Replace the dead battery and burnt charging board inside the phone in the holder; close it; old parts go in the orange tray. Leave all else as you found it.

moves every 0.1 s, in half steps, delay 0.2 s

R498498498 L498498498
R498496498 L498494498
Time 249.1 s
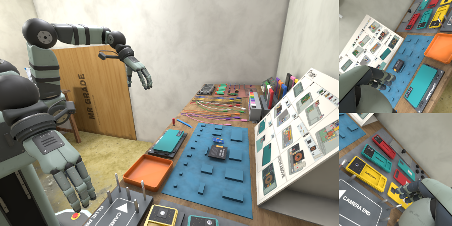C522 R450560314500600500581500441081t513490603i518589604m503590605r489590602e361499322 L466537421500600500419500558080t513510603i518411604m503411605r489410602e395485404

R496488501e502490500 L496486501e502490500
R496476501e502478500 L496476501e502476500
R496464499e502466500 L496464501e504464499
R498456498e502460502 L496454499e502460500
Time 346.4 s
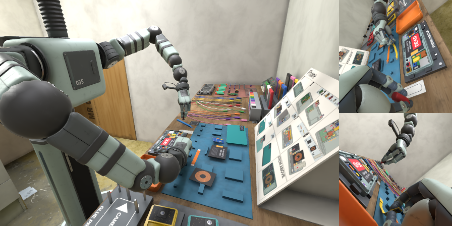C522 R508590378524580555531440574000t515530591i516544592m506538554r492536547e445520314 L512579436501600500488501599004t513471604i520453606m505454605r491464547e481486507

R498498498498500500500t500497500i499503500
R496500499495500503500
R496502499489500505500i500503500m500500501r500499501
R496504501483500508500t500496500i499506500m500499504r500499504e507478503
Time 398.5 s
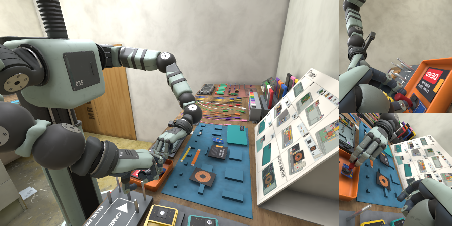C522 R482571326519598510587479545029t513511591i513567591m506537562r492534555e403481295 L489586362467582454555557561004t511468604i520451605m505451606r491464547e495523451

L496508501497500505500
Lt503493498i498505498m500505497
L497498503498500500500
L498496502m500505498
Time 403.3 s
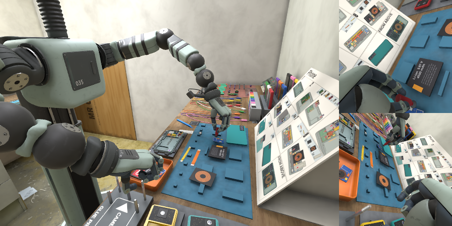C522 R482571326519598510587479545029t513511591i513567591m506537562r492534555e403481295 L544579397487599502428489569005t512470605i519452605m505453605r491464547e497494462

L503516505
L499504504500500498500
hold
L498498502
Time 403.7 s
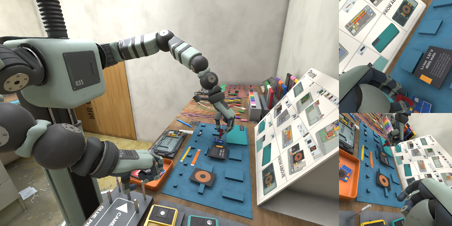C522 R482571326518598510587479545029t513511591i513567591m506537562r492534555e403481295 L547582399486599505424486564005t512470605i519452605m505453605r491464547e497496460

hold
L497506503500500502500t500491498
L495514505501500504500
L495516507
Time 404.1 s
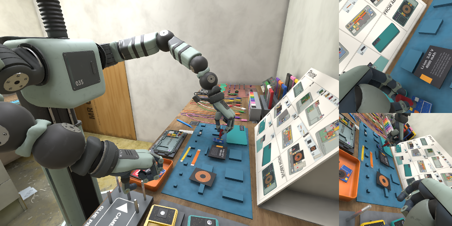C522 R482571326519598510587479545029t513511591i513567591m506537562r492534555e403481295 L547583399486599504424486564005t512470605i519452605m505453605r491464547e497496460

L495512505
L497506503
L498500502
L498492502
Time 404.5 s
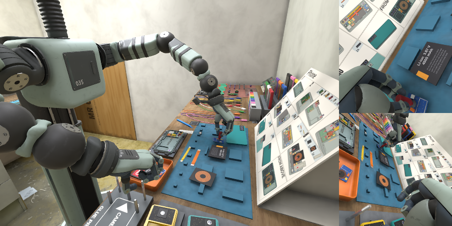C522 R482571326518598510587479545029t513511591i513567591m506537562r492534555e403481295 L546586399485599505424485564005t512470605i519452605m505453605r491464547e497497460

L498484502
L498476502
L498474502
L498482502
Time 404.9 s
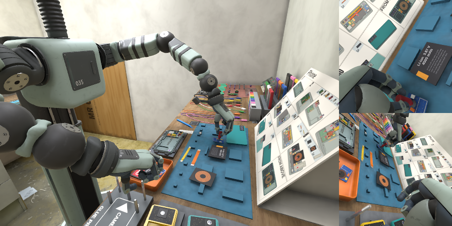C522 R482571326518598510587479545029t513511591i513567591m506537562r492534555e403481295 L546584399484599505424485564005t512470605i519452605m505453606r491464547e497496460

hold
hold
hold
L498510500501500504500
